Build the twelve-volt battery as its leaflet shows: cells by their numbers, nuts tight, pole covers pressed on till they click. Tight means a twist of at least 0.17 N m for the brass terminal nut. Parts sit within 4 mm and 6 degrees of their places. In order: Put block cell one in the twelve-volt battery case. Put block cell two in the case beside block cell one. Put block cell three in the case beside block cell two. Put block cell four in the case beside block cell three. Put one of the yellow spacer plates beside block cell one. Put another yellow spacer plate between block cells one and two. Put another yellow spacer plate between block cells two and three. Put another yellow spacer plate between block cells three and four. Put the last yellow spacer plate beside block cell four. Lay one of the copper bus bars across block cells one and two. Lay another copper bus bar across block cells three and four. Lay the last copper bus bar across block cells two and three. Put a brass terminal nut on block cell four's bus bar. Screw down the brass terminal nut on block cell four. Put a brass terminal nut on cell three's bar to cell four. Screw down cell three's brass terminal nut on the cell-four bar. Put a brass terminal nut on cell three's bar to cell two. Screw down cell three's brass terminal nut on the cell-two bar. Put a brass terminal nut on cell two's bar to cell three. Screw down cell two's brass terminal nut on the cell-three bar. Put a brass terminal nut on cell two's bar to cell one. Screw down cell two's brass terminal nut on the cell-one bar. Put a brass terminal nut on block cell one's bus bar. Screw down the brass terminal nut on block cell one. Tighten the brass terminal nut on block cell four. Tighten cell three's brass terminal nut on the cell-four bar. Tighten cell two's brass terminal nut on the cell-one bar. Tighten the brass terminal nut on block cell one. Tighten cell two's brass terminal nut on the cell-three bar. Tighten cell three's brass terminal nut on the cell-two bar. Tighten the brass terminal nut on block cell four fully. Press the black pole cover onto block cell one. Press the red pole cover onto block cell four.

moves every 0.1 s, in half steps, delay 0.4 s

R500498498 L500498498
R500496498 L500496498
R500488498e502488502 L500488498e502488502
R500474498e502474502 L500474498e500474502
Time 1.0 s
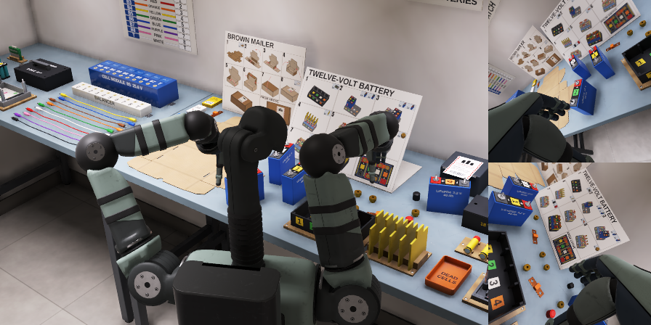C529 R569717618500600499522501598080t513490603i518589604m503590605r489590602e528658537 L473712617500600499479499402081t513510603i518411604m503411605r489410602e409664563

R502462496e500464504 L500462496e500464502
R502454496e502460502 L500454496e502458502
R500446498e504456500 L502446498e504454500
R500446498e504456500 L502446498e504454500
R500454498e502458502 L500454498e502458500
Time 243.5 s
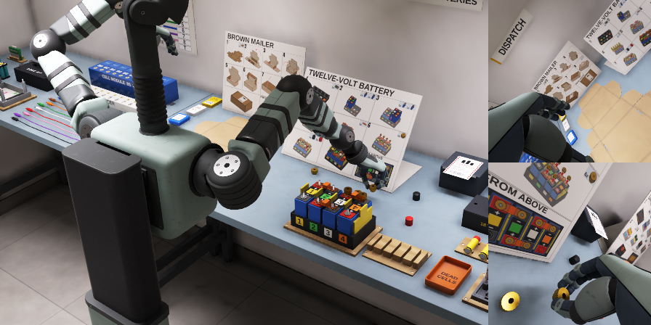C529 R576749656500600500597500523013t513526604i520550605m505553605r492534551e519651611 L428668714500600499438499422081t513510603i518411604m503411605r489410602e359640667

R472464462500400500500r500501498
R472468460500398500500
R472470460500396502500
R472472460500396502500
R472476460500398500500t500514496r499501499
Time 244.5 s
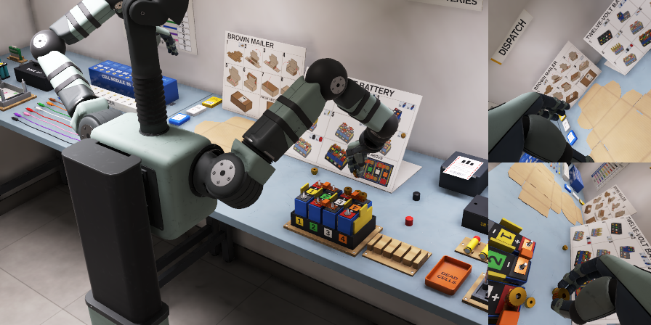C529 R560728637499600501451499587013t513526605i520550605m505553605r491536547e536638583 L429668714500600499438499422081t513510603i518411604m503411605r489410602e360640667

R474488460498398498500
R472490460500398498500e500516518
R470492463500400500500e480494526
R468492463498400500500e454476546
R468498463498400500500e418468574
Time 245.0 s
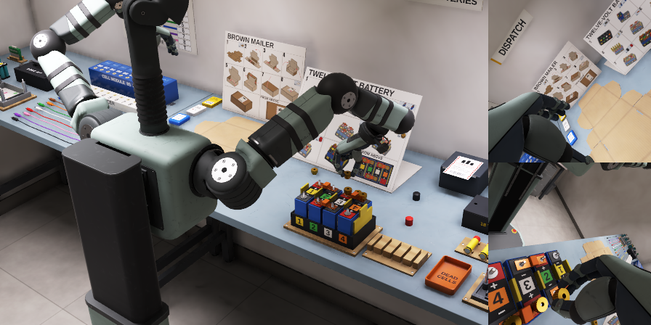C529 R553724628499600500402499520013t512526605i519550605m505553605r491536547e540646584 L429668714500600499438499422081t513510603i518411604m503411605r489410602e360640667

R469506467500406500500e382472595
R477520472500424500500e380496595
R486534479500448500500e406520575
R493544489500472500500e450528547
R499546494e484528524
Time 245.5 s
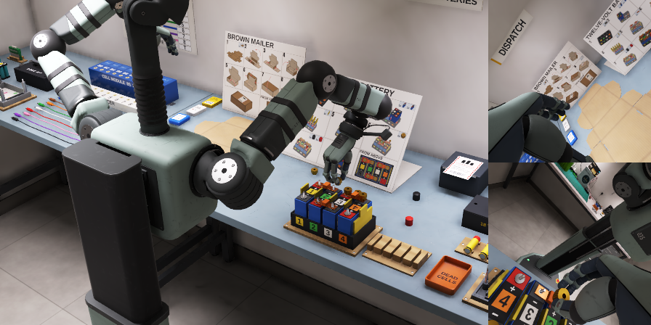C529 R545723618499600499432499427013t512526605i519550605m505553605r491536547e523641601 L429668714500600499438499422081t513510603i518411604m503411605r489410602e360640667

R503530494
R502510496
hold
hold
hold
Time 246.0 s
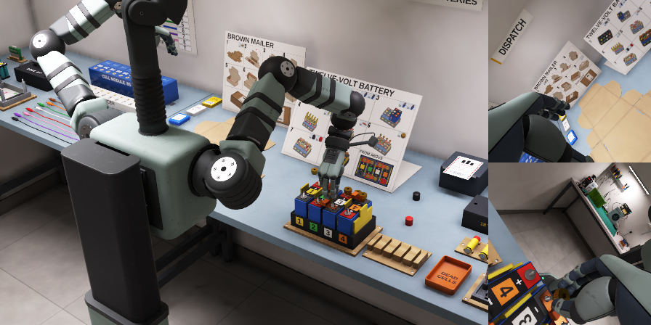C529 R544733615499600499451499413013t512526605i519550605m505553605r491536547e510646613 L429668714500600499438499422081t513510603i518411604m503411605r489410602e360640667

hold
R500502496
R499504494
R499504494
R500504496
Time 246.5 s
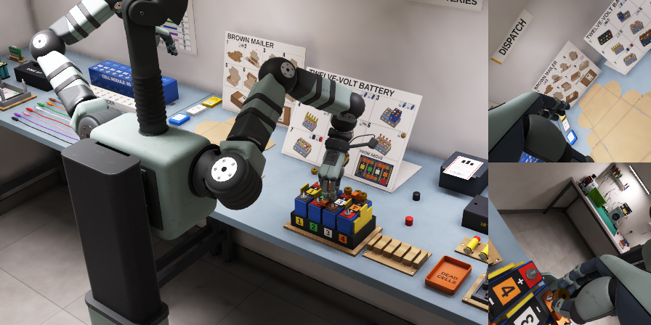C529 R543733615500600499451499413013t512526605i519550605m505553605r491536547e509646613 L428668714500600499438499422081t513510603i518411604m503411605r489410602e360640667

R500506496
R500508498
R500506498
hold
hold
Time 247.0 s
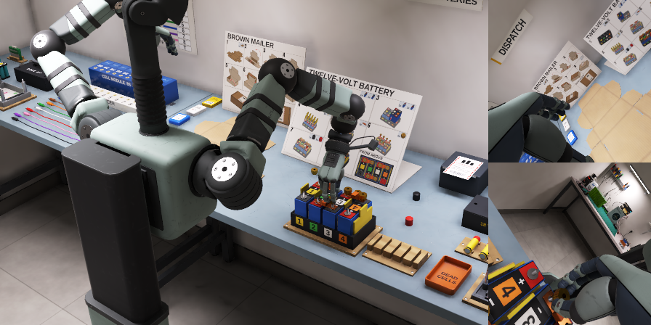C529 R543734615499600499451499413013t512526605i519550605m505553605r491536547e509647614 L428668714500600499438499422081t513510603i518411604m503411605r489410602e360640667

R500502496500504500500t500515495
R502506496500510500500t500516495i499492498m500492497
R502506496502524500500t500517494
R500502496502544500500i499492497
R500500496500574500500
